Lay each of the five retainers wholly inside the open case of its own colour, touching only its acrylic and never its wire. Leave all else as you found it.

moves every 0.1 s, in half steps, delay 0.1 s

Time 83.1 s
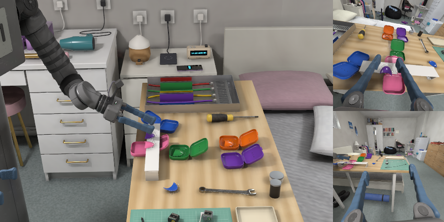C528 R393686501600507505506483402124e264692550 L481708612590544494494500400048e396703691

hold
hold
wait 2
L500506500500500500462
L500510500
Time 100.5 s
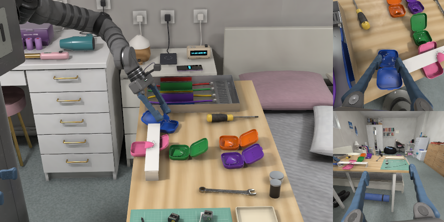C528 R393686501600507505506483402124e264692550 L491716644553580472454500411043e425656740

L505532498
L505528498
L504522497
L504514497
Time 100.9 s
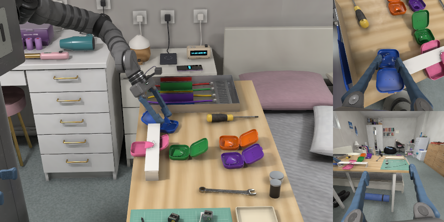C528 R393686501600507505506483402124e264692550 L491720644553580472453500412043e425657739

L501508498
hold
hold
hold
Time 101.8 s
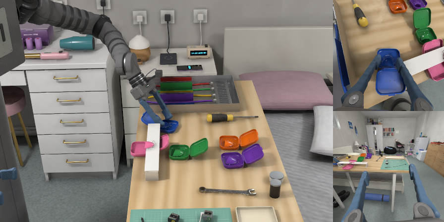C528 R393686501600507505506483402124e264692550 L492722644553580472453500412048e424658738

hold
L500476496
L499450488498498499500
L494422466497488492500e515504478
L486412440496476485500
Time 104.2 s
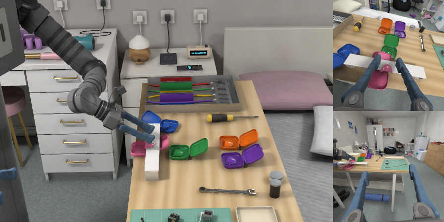C528 R393686501600507505506483402124e264692550 L481708597584554504504500400048e423684678

L498514499
L498516499
L499516497
L501516498
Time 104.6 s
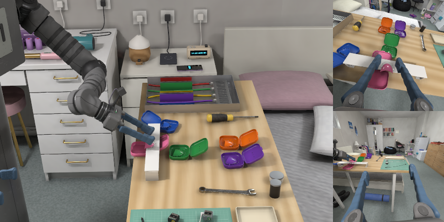C528 R393686501600507505506483402124e264692550 L481710597584554504504500400025e423684678

L500520500
L500520500
L497516501
L494510499
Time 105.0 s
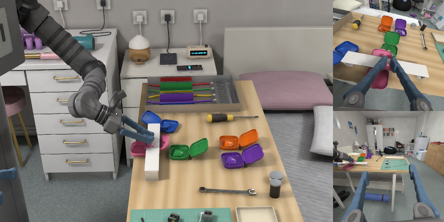C528 R393686501600507505506483402124e264692550 L481713597584554504504500400010e423684678

L491506500
L489506499
L491506500
L493504501
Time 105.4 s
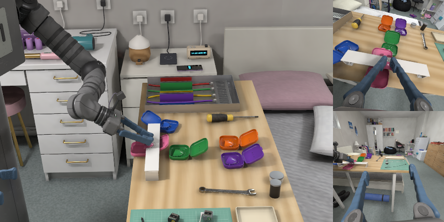C528 R393686501600507505506483402124e264692550 L480713597584554504504500400010e422685678

L496496500
L497490501
L498488499
L500490500
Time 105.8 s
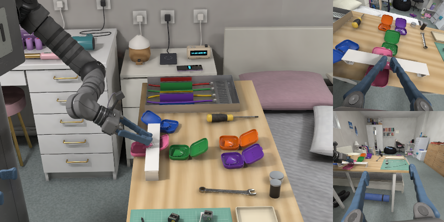C528 R393686501600507505506483402124e264692550 L479713597584554503504500400010e422685678

hold
hold
hold
L491498500500500500540
L482496500499500497500
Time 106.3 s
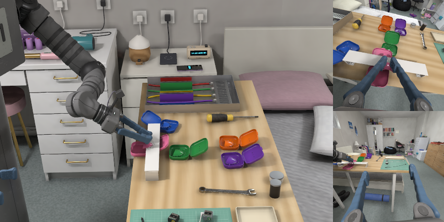C528 R393686501600507505506483402124e264692550 L479711597584554504504500400010e422685678

L472498498
L468500498500500496500
L466506497501500494500
L467514500501500494500
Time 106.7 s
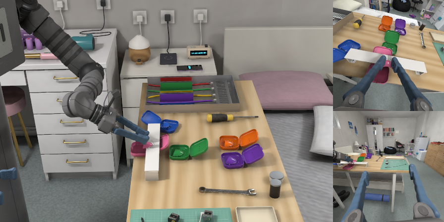C528 R393686501600507505506483402124e264692550 L476711597585553503504500400042e419687678

L476522500501500494500
L487524498
L500524500
L511520501e510492503
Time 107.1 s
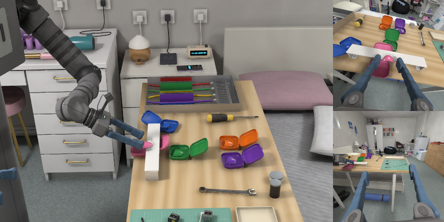C528 R393686501600507505506483402124e264692550 L472714597586550503504500400050e417689678

L515516501
L517510502
hold
L506502501
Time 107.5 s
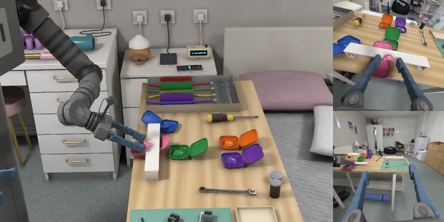C528 R393686501600507505506483402124e264692550 L474717597586550504504500400050e419687678

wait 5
L500500500500500500491
hold
hold
hold
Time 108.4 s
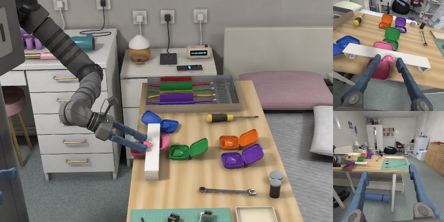C528 R393686501600507505506483402124e264692550 L475717597586550503504500400050e419687678

hold
hold
hold
L500500500500500500496
hold
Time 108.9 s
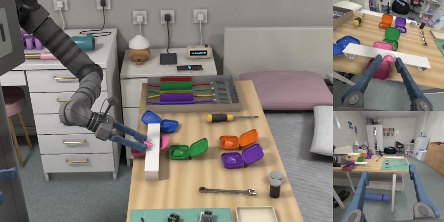C528 R393686501600507505506483402124e264692550 L475717597586550503504500400044e419687678

hold
L496484505501500503500
L489470510500502509500
L481466517499502521500
L476470522499504535500
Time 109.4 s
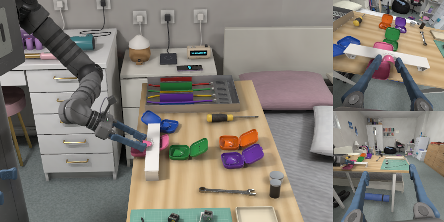C528 R393686501600507505506483402124e264692550 L473714598585552503503500400044e419688679

L473478525500504542500
L470486526500506547500
L471494524500506542500
L477500520501504536500
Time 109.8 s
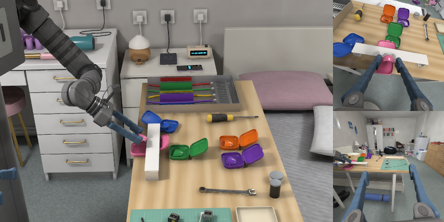C528 R393686501600507505506483402124e264692550 L469711601572570500501500400044e417690681

L484506515501502525500
L489508510501502516500
L493508505500500509500
hold
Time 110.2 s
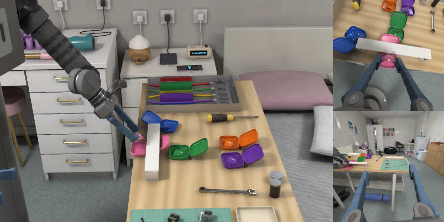C528 R393686501600507505506483402124e264692550 L467712604561579499499500400044e415691681

hold
hold
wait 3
L504514502
L506530501
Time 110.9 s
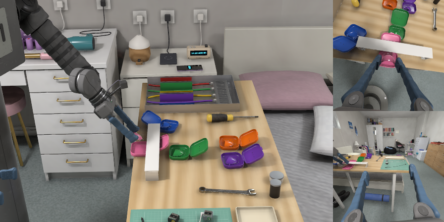C528 R393686501600507505506483402124e264692550 L466712604560580500499500400044e415691681

L510544503
L511548501500502500500
L509540500
L506532501
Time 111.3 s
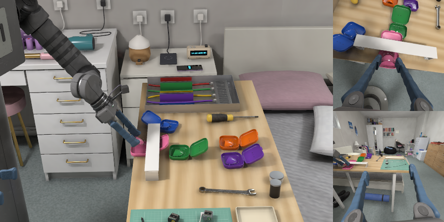C528 R393686501600507505506483402124e264692550 L468718604560580500499500400044e416690683

L504522500
L504516502
hold
hold
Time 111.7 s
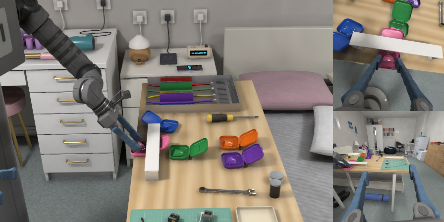C528 R393686501600507505506483402124e264692550 L468722604560580499499500400044e417690685

hold
hold
L500500500500500500510
L500500500500500500504
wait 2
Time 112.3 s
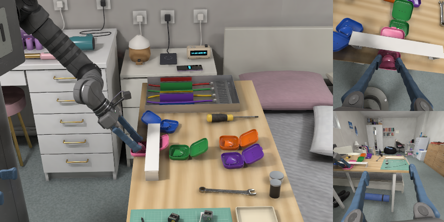C528 R393686501600507505506483402124e264692550 L469722604560580499499500400053e417690685

hold
hold
hold
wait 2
L495480506
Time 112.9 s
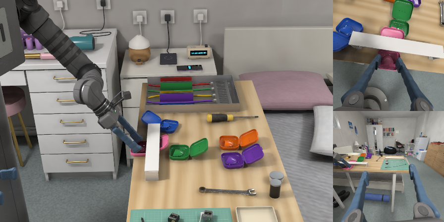C528 R393686501600507505506483402124e264692550 L469722604560580499499500400048e417690685

L488458516
L474430532499502497500e489508514
L462412546499504493500
L455402561499506488500
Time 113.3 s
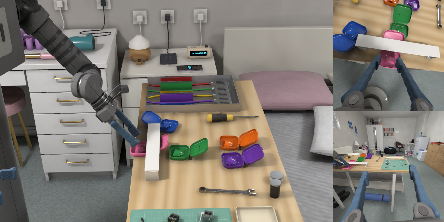C528 R393686501600507505506483402124e264692550 L465714608561579498497499400048e415691687

L450398567500508487500
L448400572501508485500
L447406574502508483500
L451428570502508486500
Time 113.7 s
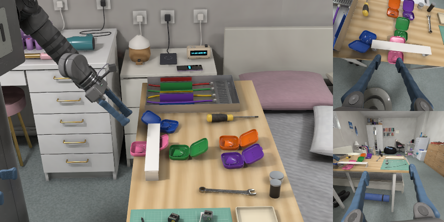C528 R393686501600507505506483402124e264692550 L457698618567574494492499400048e409696692

L458452560501506489500
L472474540
L485488522502500496500
hold
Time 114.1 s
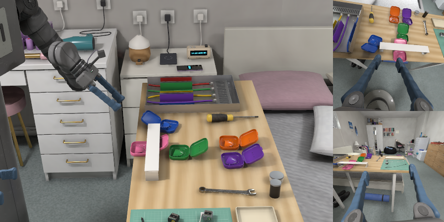C528 R393686501600507505506483402124e264692550 L452692626570571492489499401048e403699695

hold
hold
hold
hold
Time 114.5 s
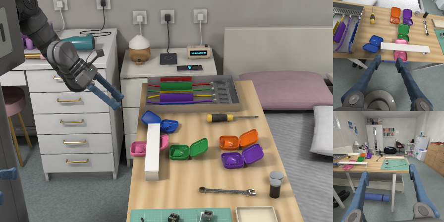C528 R393686501600507505506483402124e264692550 L452692626570571493490500401048e402700694

hold
hold
hold
hold
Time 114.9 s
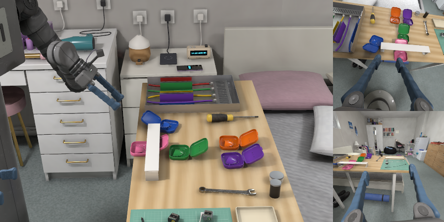C528 R393686501600507505506483402124e264692550 L452692626570571493490500401048e402700694

hold
hold
hold
hold
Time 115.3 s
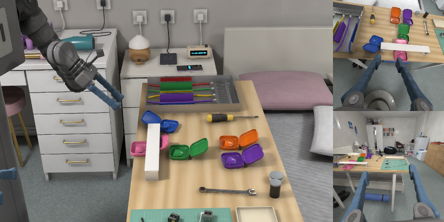C528 R393686501600507505506483402124e264692550 L452692626570571493490500401048e402700694

done
